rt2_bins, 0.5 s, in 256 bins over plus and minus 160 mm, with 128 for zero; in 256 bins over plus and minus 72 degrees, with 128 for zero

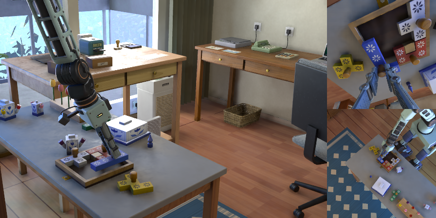R 473 -14 77, 39 3 -92, -8 100 0, 19. Camera 68 -995 602, 48 81 -35, 86 -50 2

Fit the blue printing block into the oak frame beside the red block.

0 127 128 123 127 128 128 255
